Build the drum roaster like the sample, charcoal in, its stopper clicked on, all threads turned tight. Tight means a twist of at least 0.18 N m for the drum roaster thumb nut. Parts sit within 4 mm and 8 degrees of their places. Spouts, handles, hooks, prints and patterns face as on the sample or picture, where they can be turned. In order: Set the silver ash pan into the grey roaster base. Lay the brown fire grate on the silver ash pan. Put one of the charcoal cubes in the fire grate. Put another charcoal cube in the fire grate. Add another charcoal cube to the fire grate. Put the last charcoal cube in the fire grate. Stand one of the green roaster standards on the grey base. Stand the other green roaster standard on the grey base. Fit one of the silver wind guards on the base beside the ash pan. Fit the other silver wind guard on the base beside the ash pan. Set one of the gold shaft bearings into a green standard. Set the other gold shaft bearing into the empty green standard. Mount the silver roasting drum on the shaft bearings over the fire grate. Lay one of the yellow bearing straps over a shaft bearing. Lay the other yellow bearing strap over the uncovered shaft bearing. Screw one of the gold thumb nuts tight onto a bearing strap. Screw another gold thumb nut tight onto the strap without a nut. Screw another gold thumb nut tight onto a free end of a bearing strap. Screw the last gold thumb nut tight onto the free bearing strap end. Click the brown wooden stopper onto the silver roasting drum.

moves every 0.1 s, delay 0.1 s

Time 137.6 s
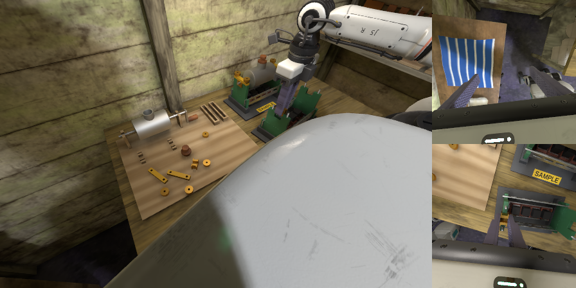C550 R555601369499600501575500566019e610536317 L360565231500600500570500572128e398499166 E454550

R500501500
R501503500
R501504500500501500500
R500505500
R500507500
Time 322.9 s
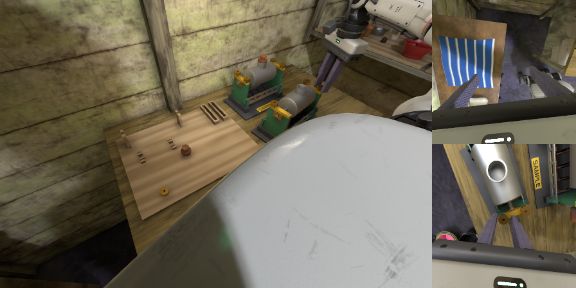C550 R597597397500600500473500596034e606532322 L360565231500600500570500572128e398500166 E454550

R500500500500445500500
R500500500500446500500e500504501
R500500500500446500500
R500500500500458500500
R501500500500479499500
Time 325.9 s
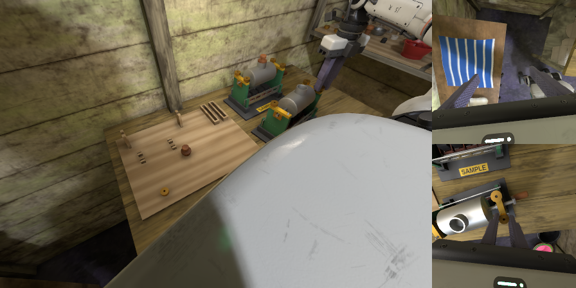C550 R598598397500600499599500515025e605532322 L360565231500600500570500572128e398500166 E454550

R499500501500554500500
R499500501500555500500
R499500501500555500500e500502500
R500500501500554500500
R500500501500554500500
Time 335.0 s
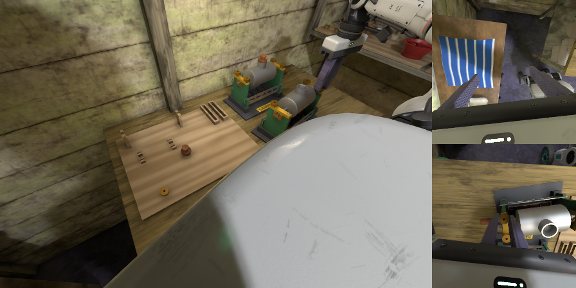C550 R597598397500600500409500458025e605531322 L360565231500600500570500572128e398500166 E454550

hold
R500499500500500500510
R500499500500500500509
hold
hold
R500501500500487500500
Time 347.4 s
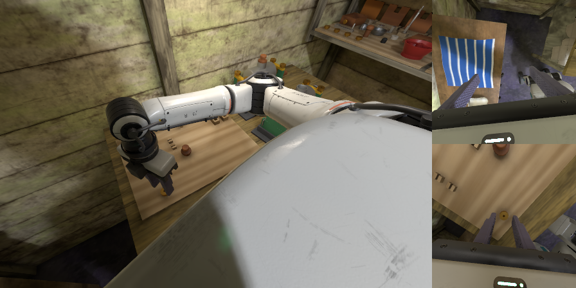C550 R462626312500600500588500452042e529567343 L360565231500600500570500572128e398500166 E454550

hold
R500499500
hold
hold
hold
R500507500
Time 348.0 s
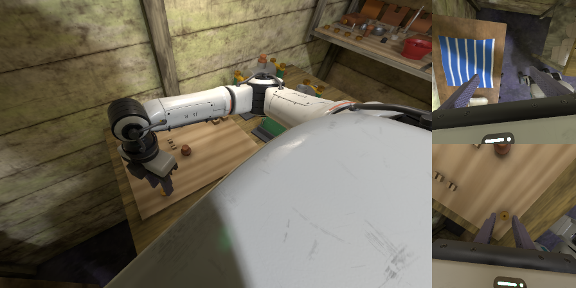C550 R461626312500600500588500452042e530568343 L360565231500600500570500572128e398500166 E454550

R500513499
R501515499
R501513500
R500508500501500500500
hold
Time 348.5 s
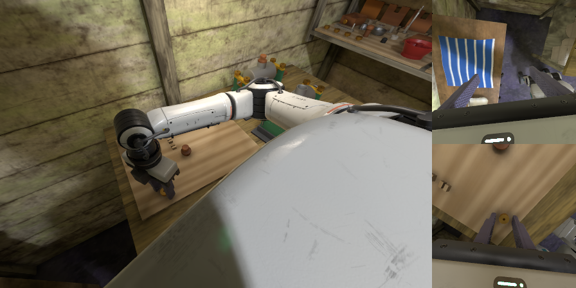C550 R462632312500600500588500452042e530570342 L360565231500600500570500572128e398500166 E454550

hold
R500500500500500500478
hold
hold
hold
hold
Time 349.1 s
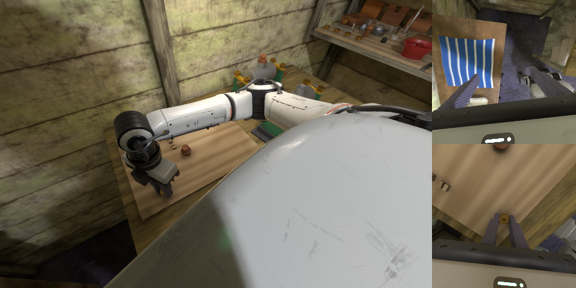C550 R462632312500600500588500452025e530570342 L360565231500600500570500572128e398500166 E454550

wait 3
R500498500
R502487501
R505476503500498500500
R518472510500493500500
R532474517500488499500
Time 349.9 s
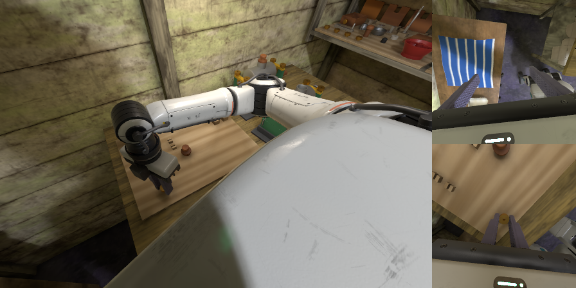C550 R463625313499600500589501455024e531568343 L360565231500600500570500572128e398500166 E454550

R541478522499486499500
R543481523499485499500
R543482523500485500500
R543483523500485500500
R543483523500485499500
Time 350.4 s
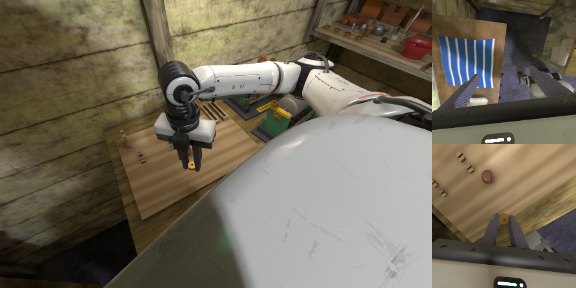C550 R486614325499600500598501480024e554559348 L360565231500600500570500572128e398500166 E454550

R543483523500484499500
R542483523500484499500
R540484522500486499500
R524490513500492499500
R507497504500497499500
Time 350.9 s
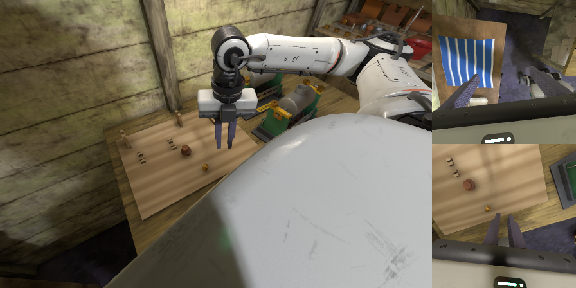C550 R508605337499600500600501507020e581547342 L360565231500600500570500572128e398500166 E454550

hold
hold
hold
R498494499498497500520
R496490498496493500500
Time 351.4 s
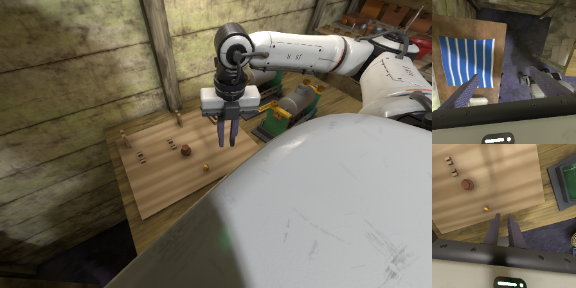C550 R508604337500600499600500509020e583546341 L360565231500600500570500572128e398500166 E454550

R493495498494489499500
R492502497492485498500
R491506496491484497500
R491508496491484497500
R491508496492484497500
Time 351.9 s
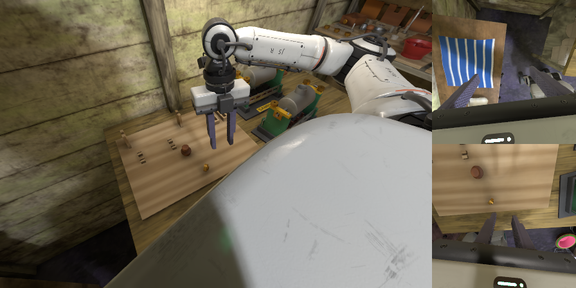C550 R504604335505599486594500533040e576549344 L360565231500600500570500572128e398500166 E454550

R492507497492484496500
R493507497492484496500
R493507497492484496500e474502506
R493507497493484495500e475498506
R492506498494485494500e473494506
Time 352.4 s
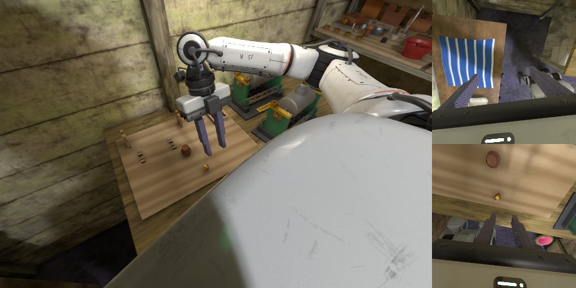C550 R500608333519595474580500560040e563553347 L360565231500600500570500572128e398500166 E454550

R492506498494485494500e472492505
R493506498494484494500e470490504
R494507498494484493500e468489503
R493507500495484493500e467487502
R493507500495484493500e466487500
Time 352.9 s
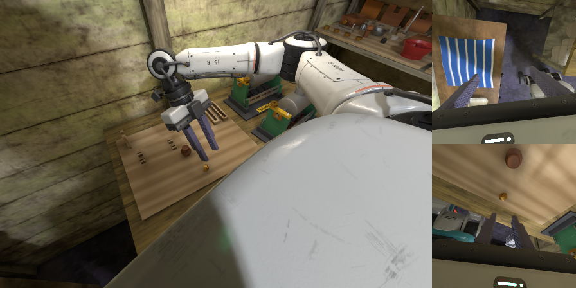C550 R496612332539588472558500581040e547549350 L360565231500600500570500572128e398500166 E454550

R493508500496484492500e464490497
R493511500497484492500e463494495
R494513500497485492500e466497493
R495516500498488494500e469500492
R496518500499491496500e477499493
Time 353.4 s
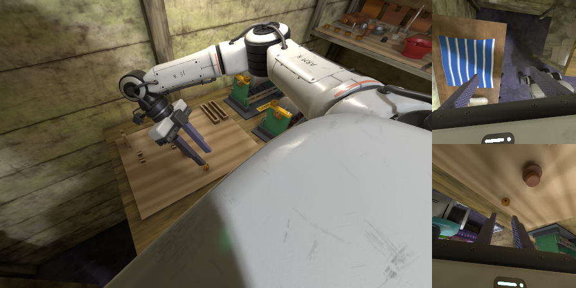C550 R493617332559578480532500595040e527544348 L360565231500600500570500572128e398500166 E454550

R498513500e486500496
R499504501500499500500
hold
hold
hold
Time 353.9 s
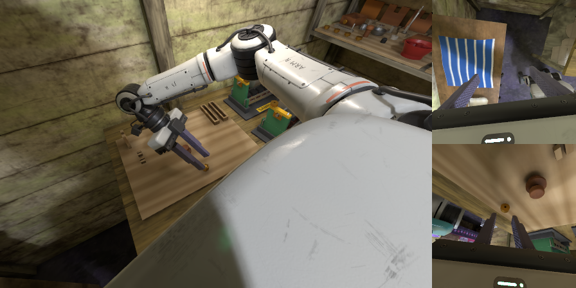C550 R492622333562577483526500596040e521544346 L360565231500600500570500572128e398500166 E454550

hold
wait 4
R500510500500501500500e497501499
R500519500e492500497
R500522500500501500500
R500520500
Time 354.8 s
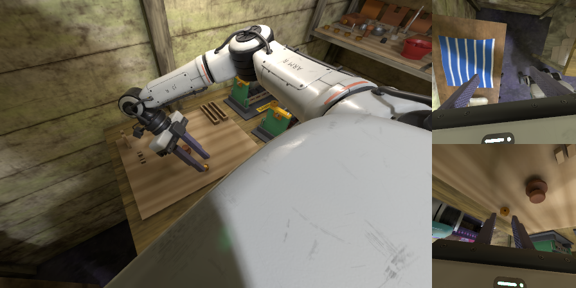C550 R492626332562577483527500596040e519545346 L360565231500600500570500572128e398500166 E454550

R500512500
R500503500
hold
R500500500500500500474
hold
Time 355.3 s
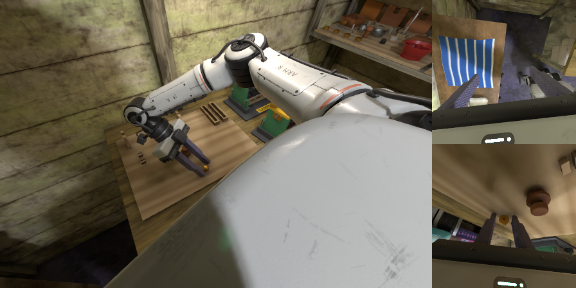C550 R492632332562577482528500596040e518548345 L360566231500600500570500572128e398500166 E454550

hold
hold
hold
hold
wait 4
R501487501500500501500
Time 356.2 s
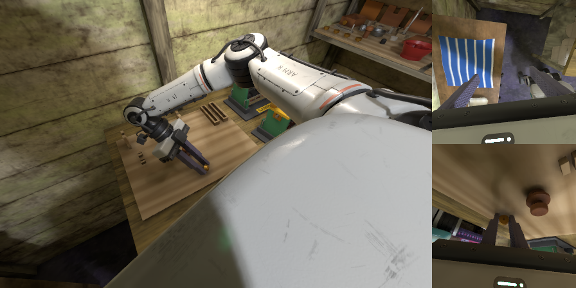C550 R492632332562577482528500596025e518548345 L360566231500600500570500572128e398500166 E454550

R504475502500500502500
R513474506502501508500
R522478510504501513500
R526482512505501516500
R526485512504501517500
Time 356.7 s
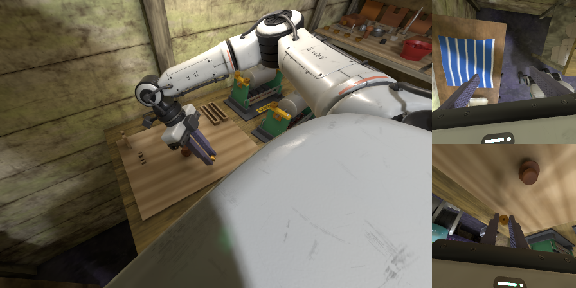C550 R499621336549586486528500596025e533539349 L360566231500600500570500572128e398500166 E454550

R526486512504500516500
R526486512505500516500
R525486512505501516500
R525486512505501516500
R526486512505500516500
